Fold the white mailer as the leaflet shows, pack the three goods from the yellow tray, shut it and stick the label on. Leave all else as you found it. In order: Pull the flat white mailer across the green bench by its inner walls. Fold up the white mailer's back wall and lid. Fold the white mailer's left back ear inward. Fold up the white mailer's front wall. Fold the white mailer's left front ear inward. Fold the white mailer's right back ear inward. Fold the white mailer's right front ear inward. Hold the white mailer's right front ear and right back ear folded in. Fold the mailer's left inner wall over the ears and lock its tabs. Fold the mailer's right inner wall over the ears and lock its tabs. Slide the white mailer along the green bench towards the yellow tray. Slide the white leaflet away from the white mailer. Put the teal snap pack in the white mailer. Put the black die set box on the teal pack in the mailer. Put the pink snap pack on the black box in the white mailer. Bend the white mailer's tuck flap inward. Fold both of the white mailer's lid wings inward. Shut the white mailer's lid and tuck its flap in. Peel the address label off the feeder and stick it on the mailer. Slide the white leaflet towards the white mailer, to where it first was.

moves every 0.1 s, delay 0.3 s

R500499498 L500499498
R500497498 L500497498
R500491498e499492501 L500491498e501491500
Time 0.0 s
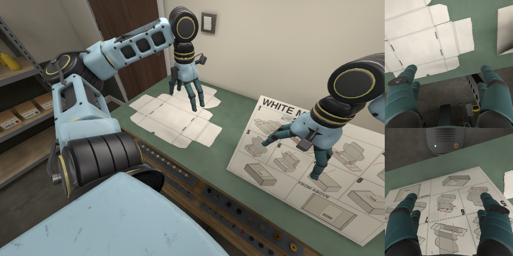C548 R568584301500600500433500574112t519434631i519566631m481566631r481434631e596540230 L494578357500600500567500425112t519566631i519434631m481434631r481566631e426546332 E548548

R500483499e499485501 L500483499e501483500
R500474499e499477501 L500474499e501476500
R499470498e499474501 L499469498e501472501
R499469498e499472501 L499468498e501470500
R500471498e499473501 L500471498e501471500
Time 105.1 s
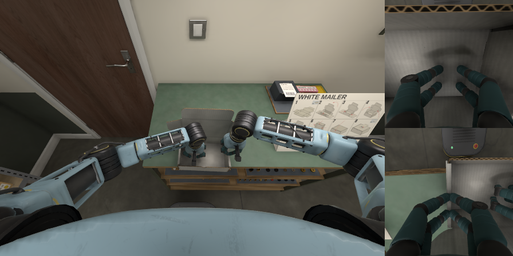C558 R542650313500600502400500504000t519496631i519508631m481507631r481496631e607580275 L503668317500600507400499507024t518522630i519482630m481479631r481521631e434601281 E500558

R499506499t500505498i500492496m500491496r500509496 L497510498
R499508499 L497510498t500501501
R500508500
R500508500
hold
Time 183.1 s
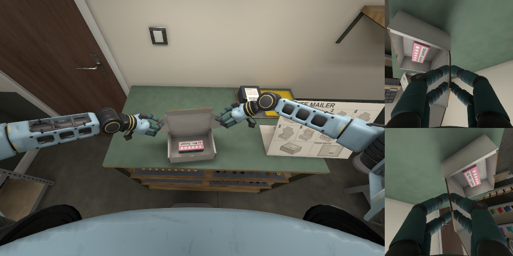C558 R534636345437575520453484413000t518495630i519507631m481513630r481500626e611571276 L462637337552575541439499579000t518508630i519495630m481493630r481506630e382561269 E500558

R487501481504541501500 L517499495504464500500
R485501483505541501500 L518499495505464500500
R485501486506541501500 L518500494506465500500
R484502488507540502500m500476488 L518501494507465499500
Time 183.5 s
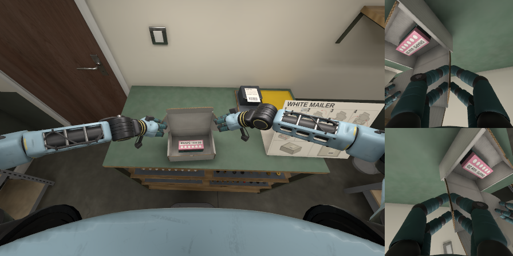C558 R531637340452576543420482443000t518495630i519507631m481513630r481500626e615569272 L465637337534576556414501551000t518508630i519495630m481493630r481506630e384568269 E500558

R485503488509538502500 L517502492509467498500
R486504487511533502500 L516503491510471498500
R489506486513527502500r500519487 L513504489512476498500e534530508
R492508485515519502500 L510507487515483498500
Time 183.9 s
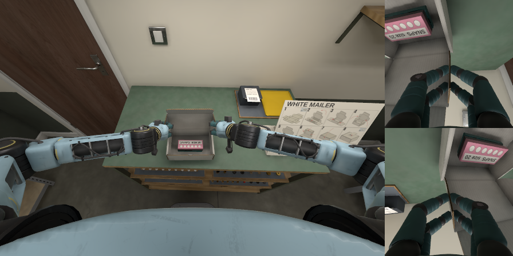C558 R527637336475572564403483482000t518495630i519507631m481513630r481500626e610580270 L470638335510572569401500514000t518508630i519495630m481494630r481507630e392579274 E500558

R495510484517512502500 L506509485517489499500
R497513483519506501500 L504511483519495500500
R499515483521503500500e492515486 L502513482521498500500
R499517483522501499500 L502515482522500500500
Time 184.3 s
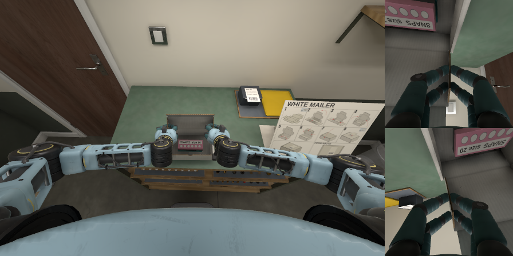C558 R524639332494562578402481507000t518495630i519507631m481513630r481500626e601593269 L473639332492562578401502488000t518508630i519495630m481494630r481507630e403589276 E500558

R500518484522500499500 L501517483522500500500
R501519485522499499500 L501518484522501501500
R501520486522498498500 L500518485522502502500
R502520488521497497500 L500518486522504503500
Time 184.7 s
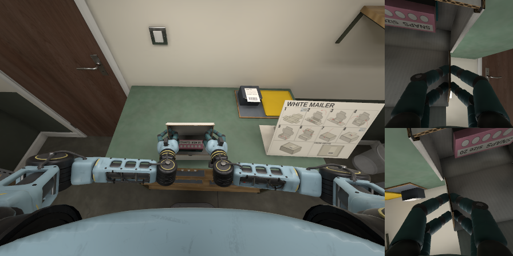C558 R524642328497545589403478507000t518495630i519507631m481513630r481500626e598598265 L474643329490545589401505486000t518508630i519495630m481494630r481506630e407595273 E500558

R503519489520495495500 L498517487520506505500
R504518490518493494500r500520486 L498516489518508506500
R504514493514493493500 L497512492514508506500e508505499
R503509495509495495500 L498507495509505505500
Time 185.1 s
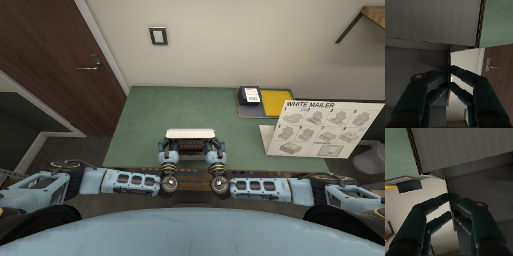C558 R524649324495520598402479499000t518495630i519508631m481513630r481500626e595603261 L473649324491519598401507490000t518508630i519495630m481494630r481507630e411601270 E500558

L499503497
hold
hold
L501499499500500500500r500471481
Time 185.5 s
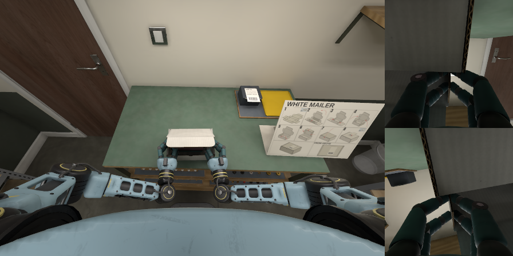C558 R525652322489506599402485490000t518495630i519508631m481512630r481500626e593605260 L473652322498505600400502497000t518508630i519495630m481494630r481507630e414603268 E500558

Lt500486493i500521487m500523486r500476486
L501499499t500495498i500508496m500509496r500490496
Lt500501500i500499500m500499500r500501500
Lt500503500i500497500m500497500r500503500
Lt500505500i500495500m500495500r500504500
Lt500511500i500487500m500488500r500511499
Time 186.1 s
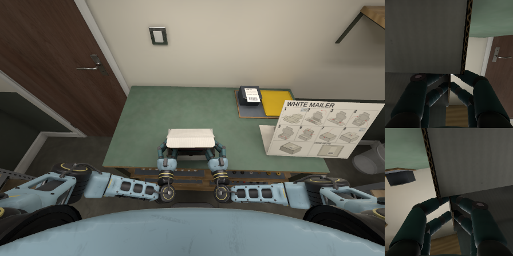C558 R525653322488504599402485489000t518495630i519508631m481512630r481500626e592605260 L473653322498503600400502498000t518508630i519494630m481493630r481507631e414603268 E500558

Lt500512500r500512499
Lt500508501i500491501r500509500
L500500498t500501501r500504501
L499500490r500500501
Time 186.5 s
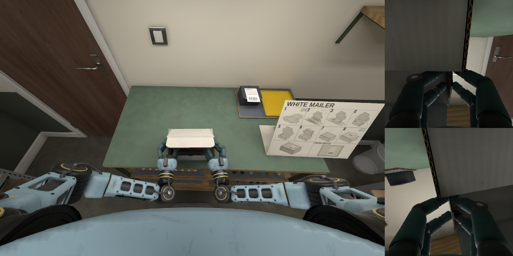C558 R525653322488505599402486489000t518495630i519508631m481513630r481500626e592605260 L473653322498503600400501498014t519517630i519486630m481486631r481515631e414603268 E500558

L499499480r500499500
L499499473
L497497470498501501500t500505500i500495500m500495501r500504500
L484492474490505506500t500517500i500483500m500483501r500517500
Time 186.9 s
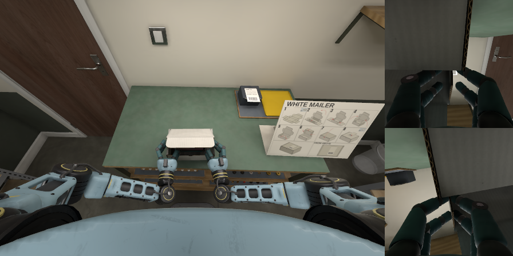C558 R525653322488505599402486489000t518495630i519508631m481513630r481500626e592605260 L473653321498504600400501498024t519520631i519480631m481480631r481521631e414603268 E500558

Ri501470481m501476487r501521485 L469485480480510512500t500523500i500476500m500476500r500523500
L458478488472516518500m500480500e428439499
L456474494468519521500e426424494
L465469502468523525500e435418489
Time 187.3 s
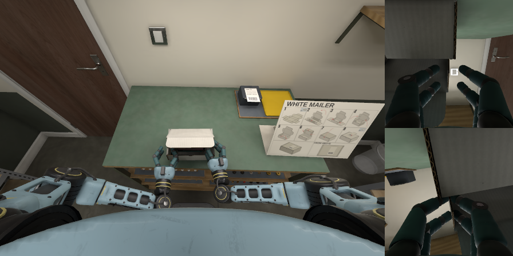C558 R525653322488504599402486489000t518495630i519507631m481513631r481500626e592605260 L471652313500507600400500500034t519526631i519476631m481476631r481524631e410603265 E500558

L477466511470526527500
L487463518472530529500
L493462522473532529500r500501500
L497460523473533529500
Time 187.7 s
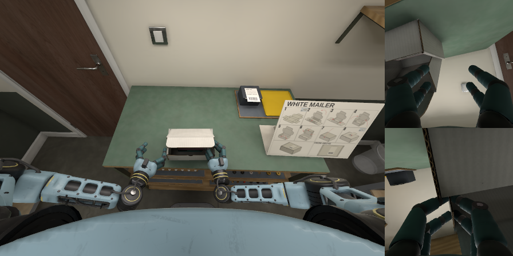C558 R525653322488504599402486489000t518495630i519508631m481513630r481500626e593605260 L459646310512541590404480522071t518544631i519457631m481457631r481543631e388582264 E500558

L500460524473533528500
L508463522474532526500
L519468519476529523500
Re500499500 L537475512478525518500e538471562
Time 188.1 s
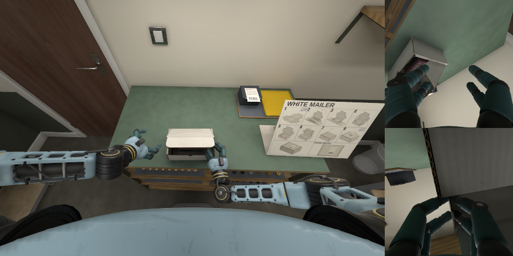C558 R525652322488504599402486489000t518495630i519508631m481513631r481500626e593605260 L454634317519575563432464564072t518544631i519456631m481456631r481544631e378561261 E500558

L552482507481520514500e550475567
L563487504483517511500
L568490502485515509500
L570491501485514508500
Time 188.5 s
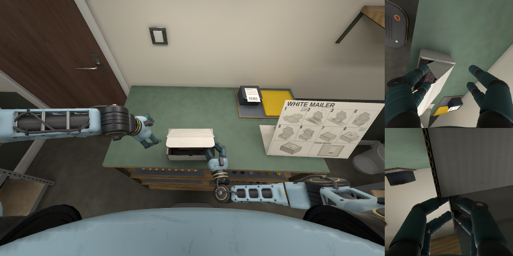C558 R525652322488505599402486489000t518495630i519508631m481513630r481500626e593605260 L459626322514591538462469587072t518544631i519456631m481456631r481544631e384551274 E500558

L571492500485514508500
L571492500485514508500
L569492499486514507500
L551494498490510505500
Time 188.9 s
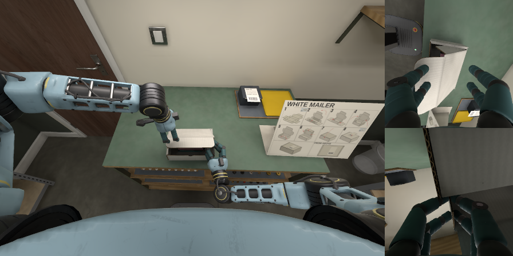C558 R525653321488505599402486489000t518495630i519507631m481513631r481500626e592605259 L482622323507598516483485597072t518544631i519456631m481456631r481544631e404546294 E500558

L529497498
Rt500519490i501470481m501476487r501521485
L501499499
hold
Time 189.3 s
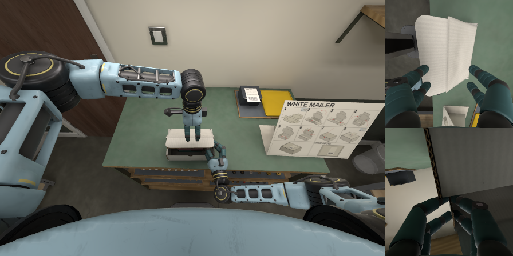C558 R525653321488505599402486489000t518495630i519507631m481513631r481500626e592605259 L501620323500600501498499600072t518544631i519456631m481456631r481544631e428547303 E500558

hold
hold
L499511499e501501500
L498521498
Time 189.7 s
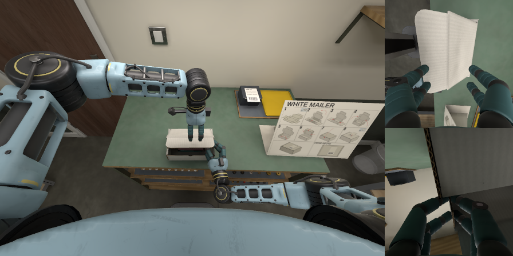C558 R525653321488505599402486489000t518495631i519507631m481513631r481500626e592605259 L503620323500600500499500600072t518544631i519456631m481456631r481544631e431548304 E500558

L498525498
L498521497
L499515497
L499512496
L499510496
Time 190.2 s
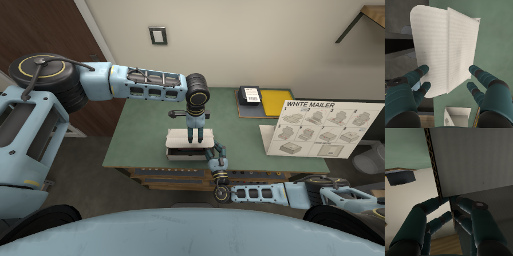C558 R525653321488505599402486489000t518495631i519507631m481513631r481500626e592605259 L503625323500600500499500600072t518544631i519456631m481456631r481544631e432549304 E500558

Rt500515492i501477487m501481491r501516489 L499510496
Rt500505498i500492497m500493498r500506497 L499507497500501500500
Rt500499500i500501500m500501500r500499500
Rt500497500i500503500m500503500r500497500
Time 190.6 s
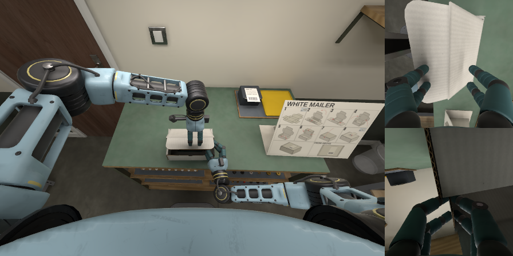C558 R525653321488505599402486489000t518495631i519507631m481513631r481500626e592605259 L503630322500600500499500600072t518544631i519456631m481456631r481544631e432552304 E500558

Rt500495499i500505499m500505499r500495500
Rt500486499i500512499m500511499r500484502
Rt500487500i500510500m500510500r500483504
Rt500492501m500503501r500487504
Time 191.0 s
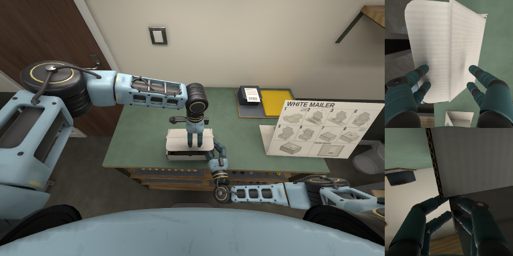C558 R525653321488505599402486489001t518492631i519509631m481516631r481498626e592605259 L503631321500600500499500600072t518544631i519456631m481456631r481544631e432552304 E500558

R499500498m500497501r500493503
R501499489i500501500
R502499479t500494500i500507500m500504500r500491501
R505498471499500499500t500482500i500518500m500517500r500481500
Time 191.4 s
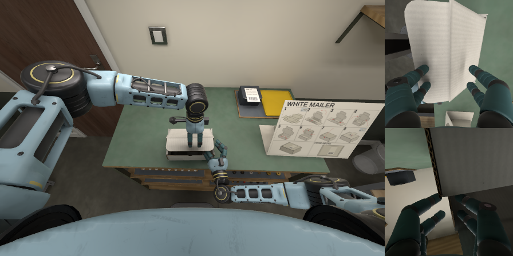C558 R525653321489505599402486489024t518479631i519519631m481524631r481484629e592605259 L503632321500600500499500600072t518544631i519456631m481456631r481544631e432552304 E500558

R509497470496499498500e515493492
R521493476485497493500e534477495
R534488486473496487500r500494500
R540486499462494486500
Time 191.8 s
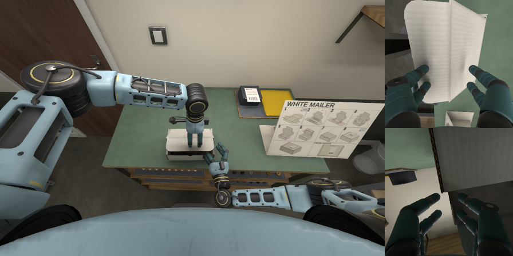C558 R525653318489505599402486489030t518477631i519523631m481523631r481478631e593605257 L503632321500600500499500600072t518544631i519456631m481456631r481544631e432552304 E500558

R537485511457493489500
R526486523454494496500
R517487532452495502500 Lm500501499
R510488539451497506500e512452530
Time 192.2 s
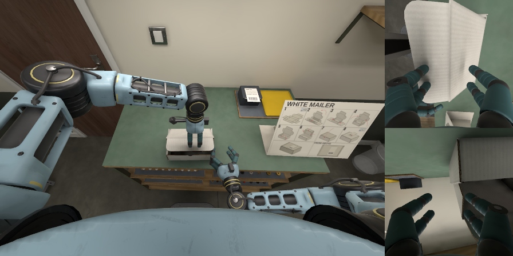C558 R533651311487525596401493489059t518462631i519537631m481538631r481463631e607594256 L503632321500600500499500600072t518544631i519456631m481456631r481544631e432553304 E500558

R507488542450498508500
R506488546450499509500
R504487550450499510500 Lm500499501
R497487554456499510500
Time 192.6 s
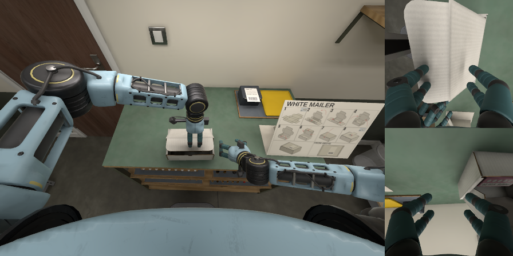C558 R543649320485574565401491487060t518462631i519538631m481538631r481462631e617577261 L503632321500600500500500600072t518544631i519456631m481456631r481544631e432553304 E500558

R488489558466499509500 Li500501500
R479494561477499506500
R474499563
R469506555494500501500
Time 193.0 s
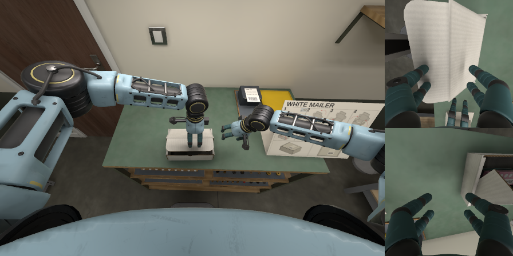C558 R546648334478596518402478495060t518462631i519538631m481538631r481462631e611570275 L503632321500600500500500600072t518544631i519456631m481456631r481544631e432553304 E500558

R464512544
R459520527499501500500 Lm500501500
R455526512
R452531501
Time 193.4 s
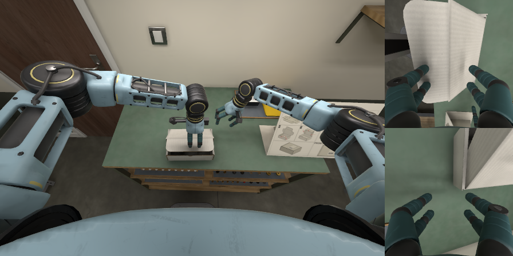C558 R539648353472596497404472499060t518462631i519538631m481538631r481462631e592573291 L503632321500600500499500600072t518544631i519456631m481455631r481544631e432552303 E500558

R451533496
R455531493
R462527490501500499500
R473521488500500499500
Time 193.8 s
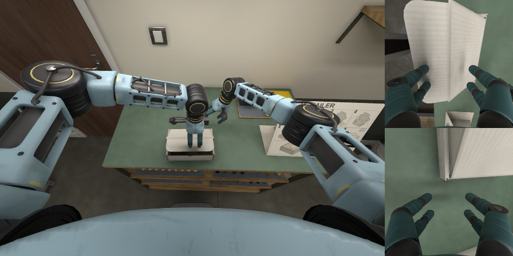C558 R525655360472596495404472500060t518462631i519538631m481538631r481462631e572577297 L503632321500600500499500600072t518544631i519456631m481456631r481544631e432552303 E500558

R483515486498500499500
R491509488
hold
hold
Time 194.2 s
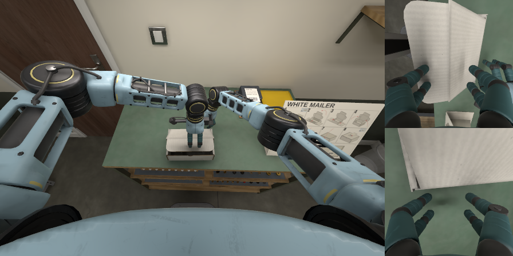C558 R513665358472596495404472500060t518462631i519538631m481538631r481462631e557581296 L503632321500600500499500600072t518544631i519456631m481456631r481544631e432552304 E500558

hold
hold
hold
hold
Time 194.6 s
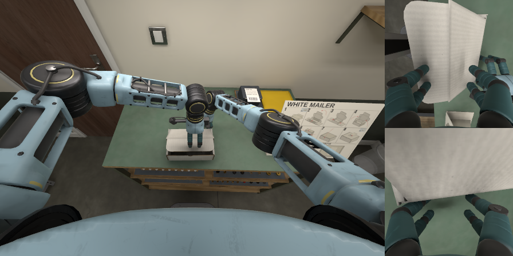C558 R510667355473596493404473501060t518462631i519538631m481538631r481462631e555582296 L503632321500600500500500600072t518544631i519456631m481456631r481544631e432552304 E500558

R501498496
hold
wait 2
L500500499
Lm500499500
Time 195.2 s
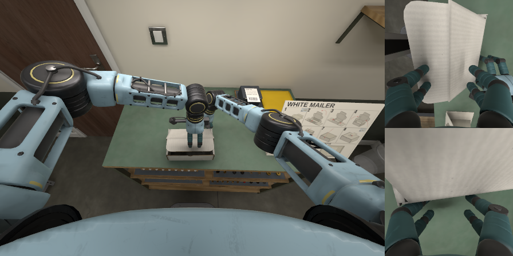C558 R510667355473596493404473501060t518462631i519538631m481538631r481462631e556582296 L503632321500600500500500600072t518544631i519456631m481456631r481544631e432552304 E500558

hold
Rt501500499 L500504498
L500510495
L500515494501499500500
L500518494m500501500
L499519497m500502500
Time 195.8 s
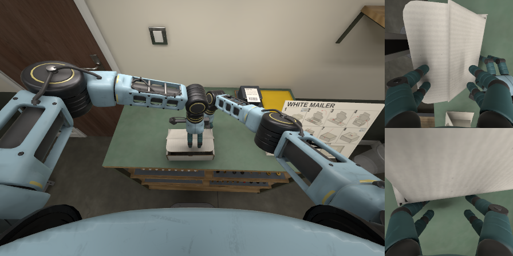C558 R510667355473596493404473501060t519462631i519538631m481538631r481462631e557582296 L503632321500600500500500600072t518544631i519456631m481455631r481544631e432553304 E500558

L500519499
L500520501m500502500
Rt500501501 L500519503i500501500
L499519505502500500500m500502500
